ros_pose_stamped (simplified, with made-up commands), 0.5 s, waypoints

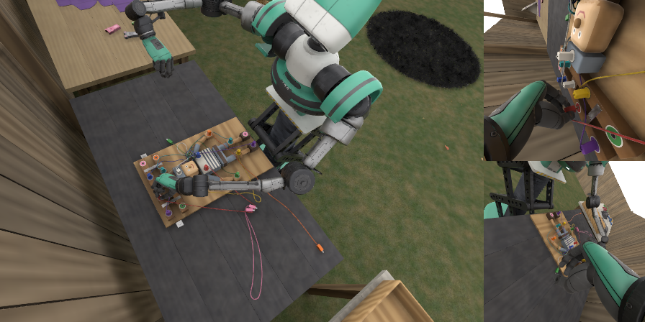R 454 -345 224, 19 8 -98, -39 92 0, 11, tips 22 31 124, 21 63 126, 5 50 120, -9 33 67, -20 34 60. L 685 47 54, 70 2 -71, -2 100 1, 2, tips 22 -35 125, 21 -59 127, 5 -45 117, -9 -33 67, -20 -34 60. Base. Camera 671 409 928, -34 -33 -88, -83 55 12
right_pose: {position: {x: 0.4540, y: -0.3449, z: 0.2241}, orientation: {x: -0.197, y: 0.975, z: 0.022, w: 0.101}}
right_gripper: {position: 0.0110}
right_thumb: {thumb_x: 0.0221, thumb_y: 0.0308, thumb_z: 0.1245}
right_index: {index_x: 0.0211, index_y: 0.0633, index_z: 0.1258}
right_middle: {middle_x: 0.0048, middle_y: 0.0504, middle_z: 0.1199}
right_ring: {ring_x: -0.0091, ring_y: 0.0326, ring_z: 0.0669}
right_little: {little_x: -0.0197, little_y: 0.0341, little_z: 0.0601}
left_pose: {position: {x: 0.6852, y: 0.0470, z: 0.0544}, orientation: {x: -0.008, y: 0.926, z: 0.008, w: 0.377}}
left_gripper: {position: 0.0019}
left_thumb: {thumb_x: 0.0223, thumb_y: -0.0353, thumb_z: 0.1250}
left_index: {index_x: 0.0209, index_y: -0.0594, index_z: 0.1268}
left_middle: {middle_x: 0.0047, middle_y: -0.0450, middle_z: 0.1171}
left_ring: {ring_x: -0.0089, ring_y: -0.0329, ring_z: 0.0669}
left_little: {little_x: -0.0197, little_y: -0.0345, little_z: 0.0602}
base: {forward: 0.0000, left: 0.0000, turn_left: 0.000}

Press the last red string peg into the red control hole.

right_pose: {position: {x: 0.4541, y: -0.3449, z: 0.2242}, orientation: {x: -0.197, y: 0.975, z: 0.022, w: 0.101}}
right_gripper: {position: 0.0113}
right_thumb: {thumb_x: 0.0220, thumb_y: 0.0309, thumb_z: 0.1245}
right_middle: {middle_x: 0.0047, middle_y: 0.0502, middle_z: 0.1203}
right_ring: {ring_x: -0.0094, ring_y: 0.0325, ring_z: 0.0668}
right_little: {little_x: -0.0191, little_y: 0.0342, little_z: 0.0602}
left_pose: {position: {x: 0.6852, y: 0.0465, z: 0.0539}, orientation: {x: -0.008, y: 0.926, z: 0.008, w: 0.377}}
left_gripper: {position: 0.0006}
left_thumb: {thumb_x: 0.0224, thumb_y: -0.0398, thumb_z: 0.1236}
left_index: {index_x: 0.0214, index_y: -0.0585, index_z: 0.1261}
left_middle: {middle_x: 0.0047, middle_y: -0.0447, middle_z: 0.1150}
left_ring: {ring_x: -0.0088, ring_y: -0.0329, ring_z: 0.0675}
left_little: {little_x: -0.0191, little_y: -0.0345, little_z: 0.0602}
